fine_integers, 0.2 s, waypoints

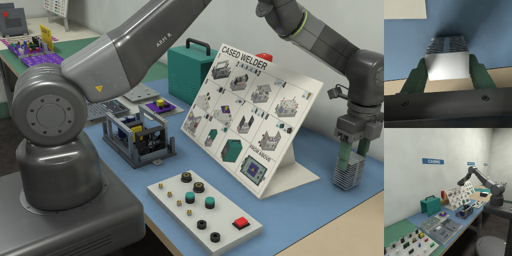R 676 -220 873, 0 0 -100, 100 -4 0, 55. Base. Camera -75 -642 1339, 51 74 -44, 83 -56 0
67602,-21960,87309,-22676,-21707,-42,5534,0,0,0

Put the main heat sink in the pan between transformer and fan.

67619,-21988,91107,-22655,-21687,-83,4551,-7,16,0
